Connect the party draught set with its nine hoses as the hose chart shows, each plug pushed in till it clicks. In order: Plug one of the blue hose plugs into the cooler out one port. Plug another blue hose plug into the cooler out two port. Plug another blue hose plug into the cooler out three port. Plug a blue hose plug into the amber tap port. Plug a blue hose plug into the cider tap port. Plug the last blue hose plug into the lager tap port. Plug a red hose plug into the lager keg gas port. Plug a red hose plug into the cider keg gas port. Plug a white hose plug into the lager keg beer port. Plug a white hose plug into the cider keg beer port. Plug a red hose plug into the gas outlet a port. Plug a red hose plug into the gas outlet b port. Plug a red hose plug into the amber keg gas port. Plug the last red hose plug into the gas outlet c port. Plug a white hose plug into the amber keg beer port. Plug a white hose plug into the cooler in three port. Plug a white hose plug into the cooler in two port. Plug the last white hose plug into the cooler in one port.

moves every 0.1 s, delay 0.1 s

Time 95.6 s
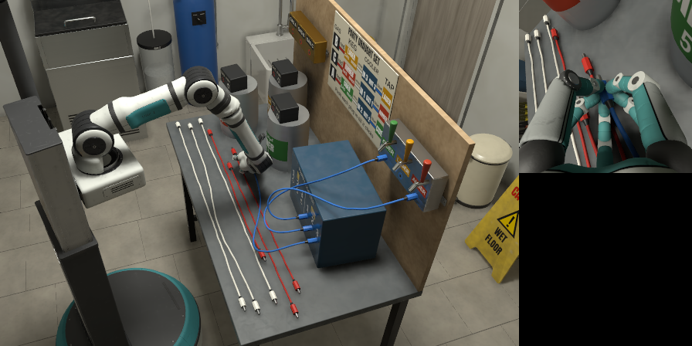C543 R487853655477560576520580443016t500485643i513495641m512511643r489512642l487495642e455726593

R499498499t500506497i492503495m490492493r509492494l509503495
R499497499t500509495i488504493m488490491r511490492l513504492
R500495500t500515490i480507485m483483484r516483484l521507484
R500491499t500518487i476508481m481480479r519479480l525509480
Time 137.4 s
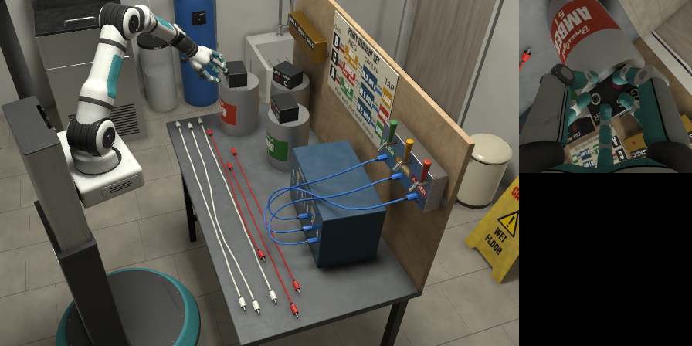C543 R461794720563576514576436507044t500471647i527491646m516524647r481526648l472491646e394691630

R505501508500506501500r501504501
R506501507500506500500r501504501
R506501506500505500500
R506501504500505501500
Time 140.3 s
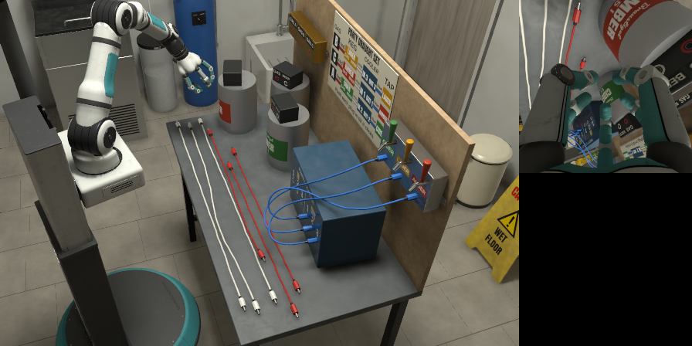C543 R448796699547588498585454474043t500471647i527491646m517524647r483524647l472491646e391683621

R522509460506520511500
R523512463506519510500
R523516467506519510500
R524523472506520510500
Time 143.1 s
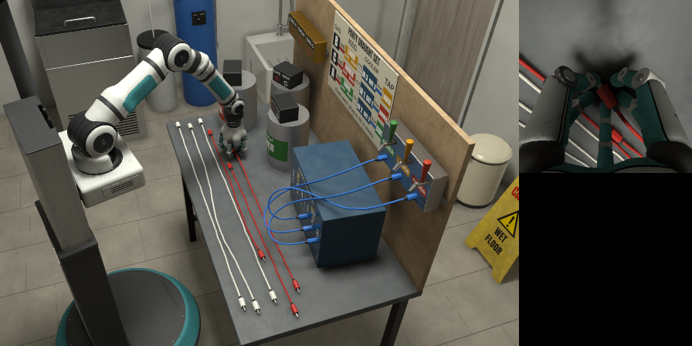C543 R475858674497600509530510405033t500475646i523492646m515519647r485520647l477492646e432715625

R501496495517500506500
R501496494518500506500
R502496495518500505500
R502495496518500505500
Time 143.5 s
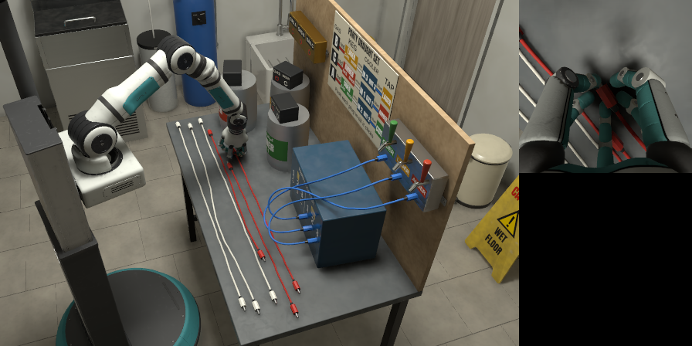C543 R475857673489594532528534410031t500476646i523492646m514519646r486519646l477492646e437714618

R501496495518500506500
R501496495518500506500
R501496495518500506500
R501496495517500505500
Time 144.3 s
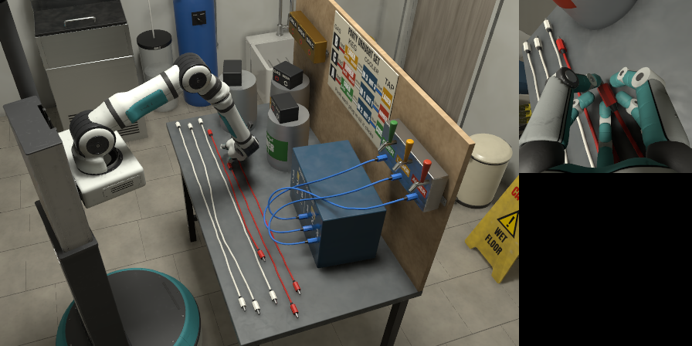C543 R476853672477563574519577440031t500477646i523492646m514519646r486519646l477492646e449723605

hold
hold
hold
hold
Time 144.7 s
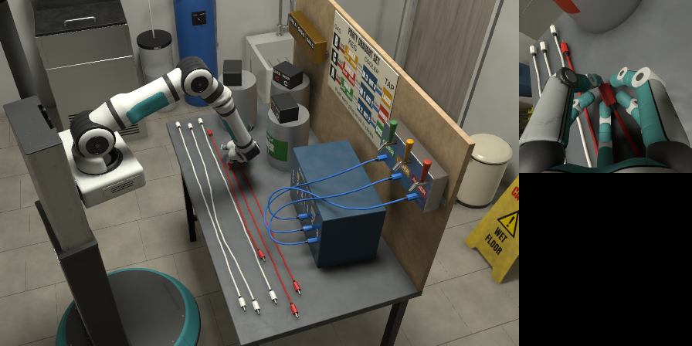C543 R476853671476561576519580442031t500477646i523492646m514519646r486519646l477492646e450724604

R499498499t500505497i493503497m495493496r505493496l508503497
Rt500513493i482506491m488484490r512485490l518506491
R500497499t500520488i473509483m483477482r517477482l527509483
R500496499t500521487i473509480m481476478r519476479l527509480
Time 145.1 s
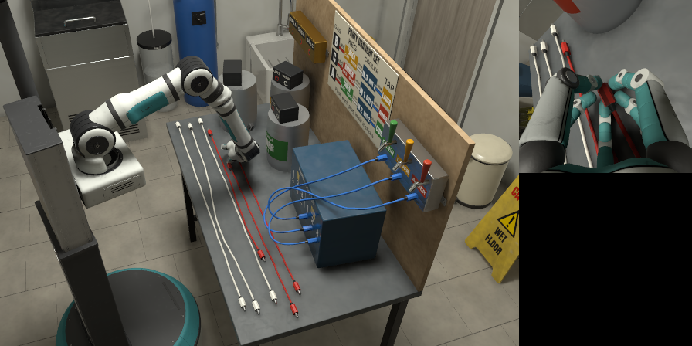C543 R476853671476561576519580442021t500481644i517494643m512514644r488514643l483495643e450724604

R500494499t500518489i477508483m481480480r518480481l523508483
R499491499499500501500
R499481500496501501500t500516489l523507483
R499469502492503500500i477507482
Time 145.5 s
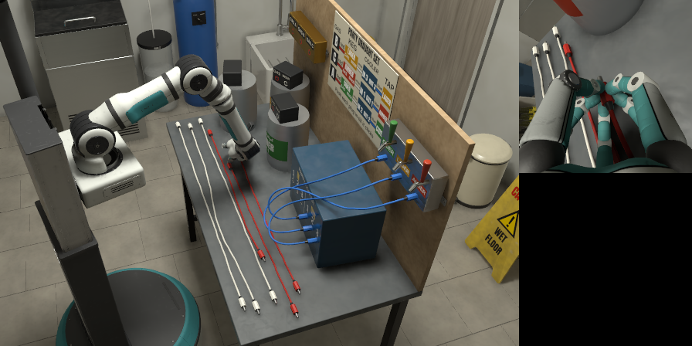C543 R476851671476561576518579442014t500485642i513496641m511511642r489511642l487496641e449722604

R496458506487505500500t500517488i476508481m480480479r519480480l524507481
R494451510483507499500t500519487i474508479m479478477r521479478l526508479
R493449513482510496500t500520486i473509477m478477475r522477476l527509477
R492449515484512494500
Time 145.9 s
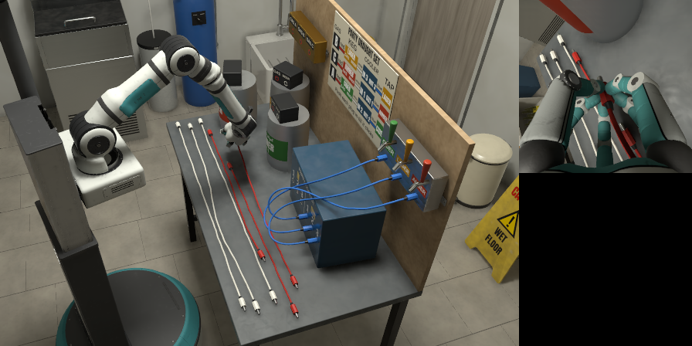C543 R475834674481574565513567427014t500485642i513496641m510511642r489511642l487496641e438703605

R491449516488513492500m478478475r522478476
R491448516492514491500
R490448516496515490500
R490448517500515488500
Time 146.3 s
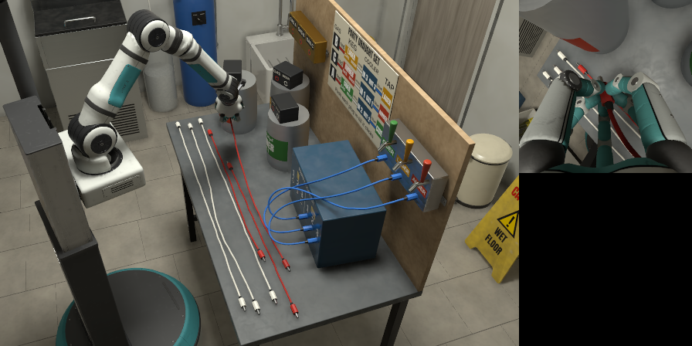C543 R472813680502586552504551414014t500485642i513496641m510511642r489511642l487496641e417684604

R490454515504514486500i473508476l528508476
R491461512506513483500
R493465510507513483500
R493466510510510485500m477479475r523478476
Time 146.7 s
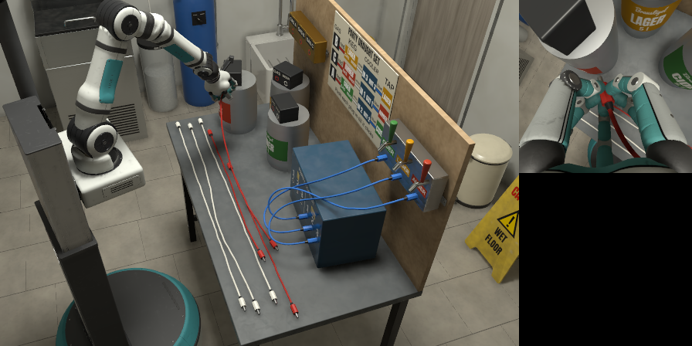C543 R469793687531580551497555417014t500485642i513496641m510511642r489511642l487496641e400673599

R493468510512508486500
R493467511514507487500
R492459513516506490500
R492451515518505494500
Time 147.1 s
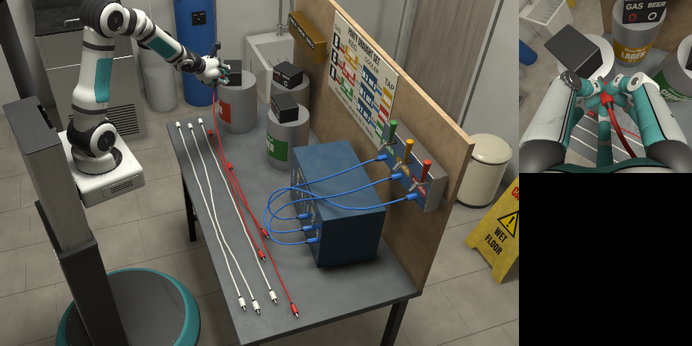C543 R467777693554561558499569427014t500486642i512496641m510511642r489511642l487496641e391669595

R493446516520503496500
R498447516519503497500t500519487i472508476m476479476r524479476
R514467511515505498500
R530491504511507500500
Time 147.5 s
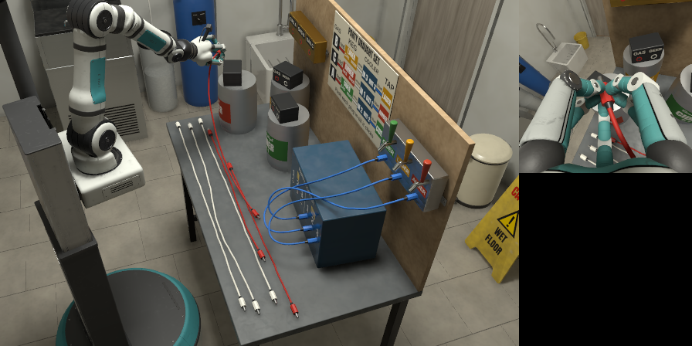C543 R464755701562539568501586449014t500486642i512496641m510511642r489511642l487496641e385667589

R538518495506508503500
R538535488502508504500
R536543486500507504500
R534545488499507504500
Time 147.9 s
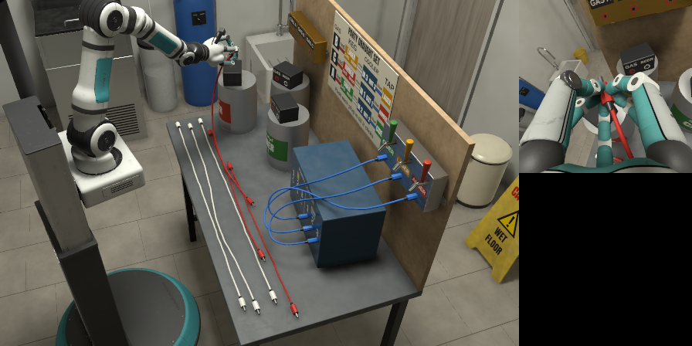C543 R479760700568534564493591459014t500486642i512496641m510511642r489511642l487496641e393670597

R534546492499506504500
R533546497499505503500
R531543506499504502500i472508475m475480475r525480475l528508475
R528539515
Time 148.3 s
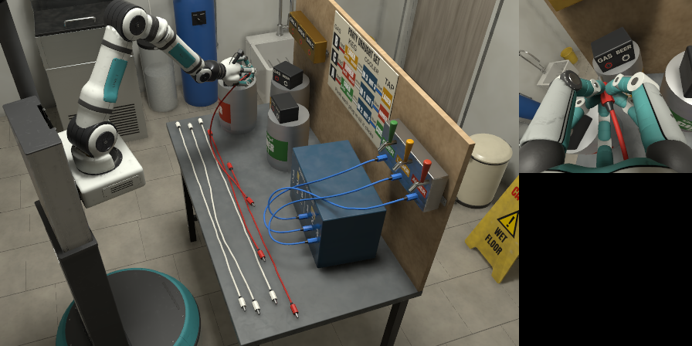C543 R495780697572539558484590458014t500486642i512496641m510511642r489511642l487496641e406680608

R524532520500501500500
R520525520
R515517518
R512511515
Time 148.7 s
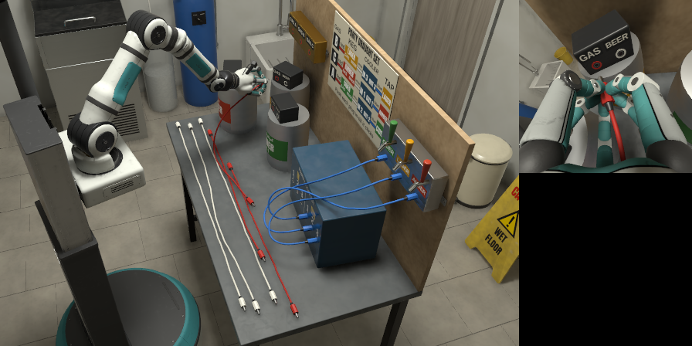C543 R506796705573540556483589458014t500486642i512496641m510511642r490511642l487496641e417693619

R507504509
hold
R499498499
hold
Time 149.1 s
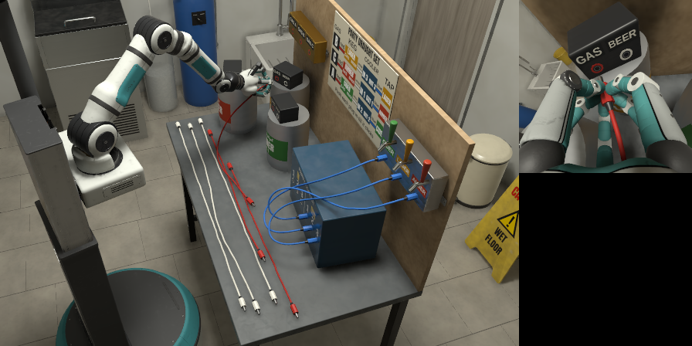C543 R510799710573540556483589458014t500486642i512496641m510511642r490511642l487496641e420698622

Rt500518488r526480475
hold
R501499500500500501500
R504498502499501503500
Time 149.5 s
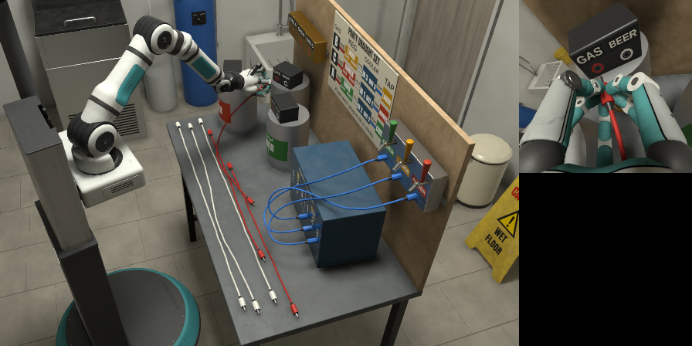C543 R510799710573540556483589458014t500486642i512496641m510511642r490511642l487496641e419698622

R506498504498501504500
R505498505497501504500m474480476r527480475l529507475
R505498505497501503500
R504498504
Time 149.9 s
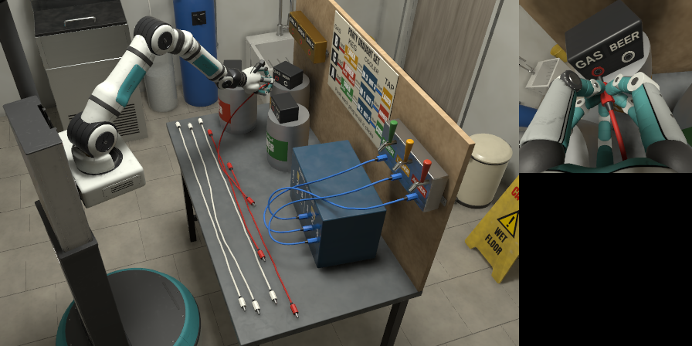C543 R512799712571545553478587456014t500486642i512496641m510511642r490511642l487496641e420699623

R504499503
R505498503t500517488i471507474m473480475r527480474
R506499503
R507499506
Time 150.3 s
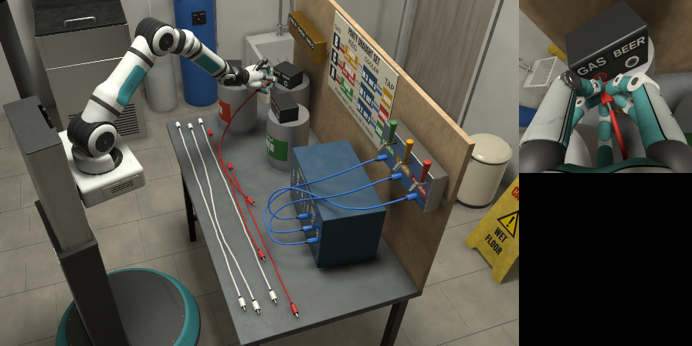C543 R514799714571547552476586455014t500486642i513496641m510511642r490512642l487496641e421701623

R509499508
R511500509
R511500508
R509500507t500519486i473508478m480475474r520475475l527508477
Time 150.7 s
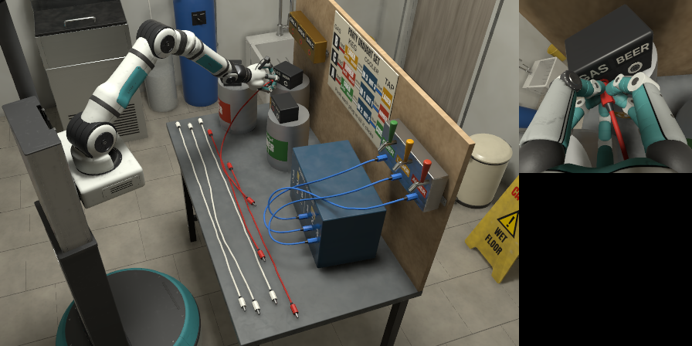C543 R517799716571547552476586455014t500486642i512497641m510512642r490512642l487496641e422703625

R506500504
R503500502
R501499499
R499499498
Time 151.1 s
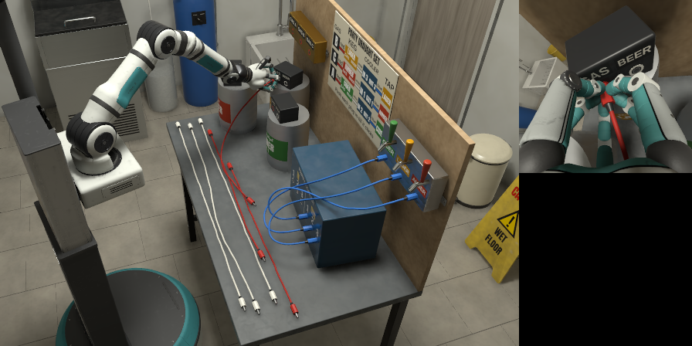C543 R517799716571547552476586455014t500486641i513497641m510511642r489511642l487497641e422704625

R499499498
R499499498
hold
hold
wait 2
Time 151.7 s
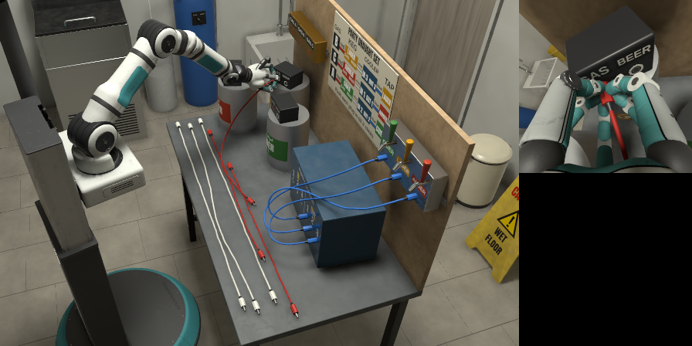C543 R517799716571547553477586455014t500486642i513496641m510511642r489511642l487496641e422703625

R498499498
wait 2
Rt500511493i484505489m488485488r512486488l516505489
R499499498t500501499i498501499m499498499r501498499l502501499
R498499497t500499500i501500500m500501500r500501500l499500500
R497499496
R494499493t500500499i500500499m500500499r500500499l500500499
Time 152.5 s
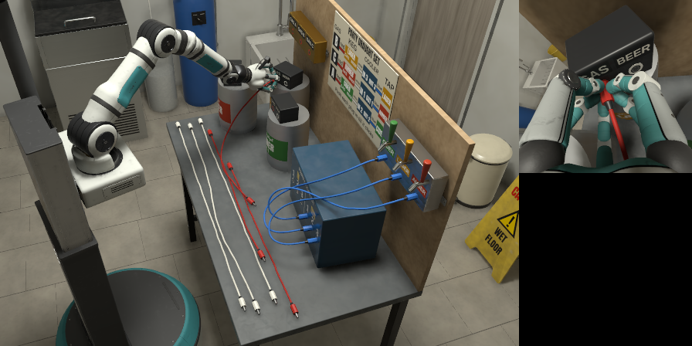C543 R516799716571547553477586455018t500484643i515495642m512512643r488512643l485495642e422703624

R491498490t500500499i500500499m500500499r500500499l500500499
R489496487t500497500i503499500m501503500r498503500l497499500
R489492485t500497500i503499500l497499500
R489484484t500496501i505499501m503505501r498505501l495499501
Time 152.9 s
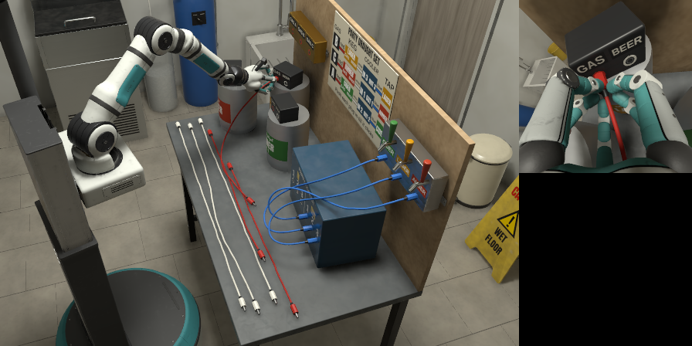C543 R512798712571547553476586455021t500482642i516495641m512513643r487513642l484495642e420699623

R488474484t500494502i507498503m503506502r498506502l493498503
R484464480498498498500t500493503i507497504m503507503r498507503l493498504
R479462474494495497500t500494503i507497504r498506503l493498504
R475481466489492499500t500496502m502504502l495498502
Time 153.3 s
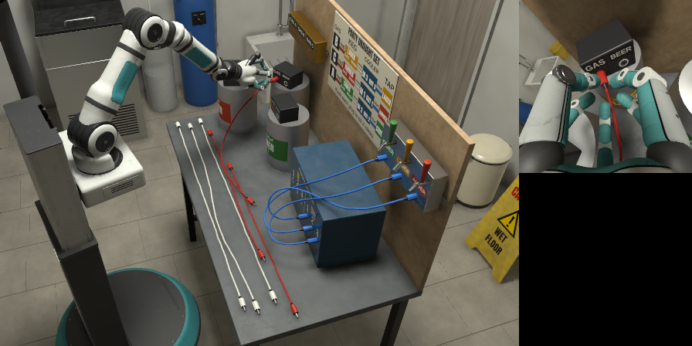C543 R506786704571547553479586452035t500475645i523493645m515520645r484520645l477493645e414689616

R473505460484490500500t500497501i503499501
R475522460482490501500t500498501
R478530463481489503500
R481532466480487508500m500501500
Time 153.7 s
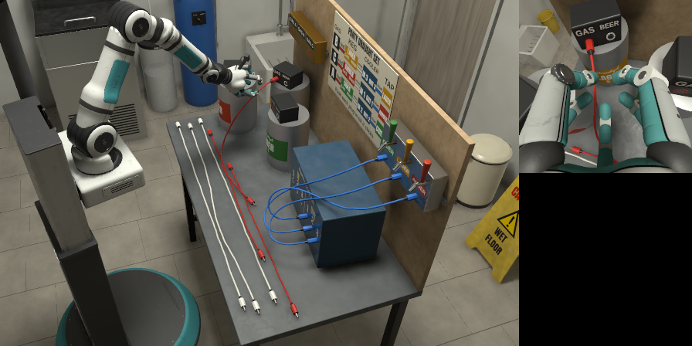C543 R494790688563559551488572431041t500471646i527491646m517522646r483523647l473491646e408679606

R483531468480487513500i501500500
R483531468479486516500
R483533468479484519500
R483535468481484518500
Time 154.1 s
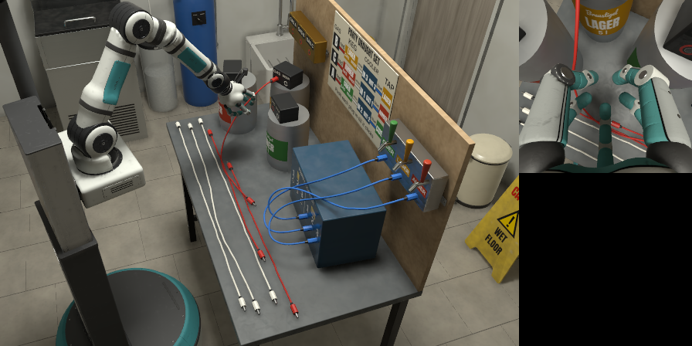C543 R486805675539583539493545411042t500471647i527491646m517523646r483523647l473491646e409678602

R484534469484484512500
R484534471486485508500
R483536472488486507500
R485537474489486507500
